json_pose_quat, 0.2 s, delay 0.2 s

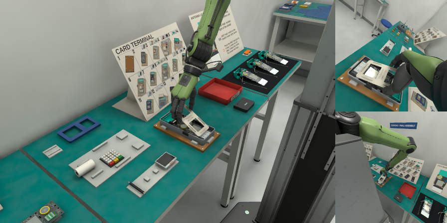R 194 -404 901, -1 0 -100, 99 12 -1, 65, tips 15 6 124, 24 87 125, 6 85 125, -10 41 65. Base. Camera 791 93 1443, -59 -57 -57, -70 71 0
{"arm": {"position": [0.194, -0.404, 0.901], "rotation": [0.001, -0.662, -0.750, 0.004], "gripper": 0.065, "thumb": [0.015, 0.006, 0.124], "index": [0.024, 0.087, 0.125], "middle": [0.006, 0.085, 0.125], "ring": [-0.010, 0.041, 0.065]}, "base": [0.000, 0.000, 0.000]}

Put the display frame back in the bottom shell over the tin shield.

{"arm": {"position": [0.195, -0.404, 0.898], "rotation": [0.002, -0.661, -0.750, 0.004], "gripper": 0.050, "thumb": [0.016, 0.010, 0.124], "index": [0.023, 0.084, 0.125]}}
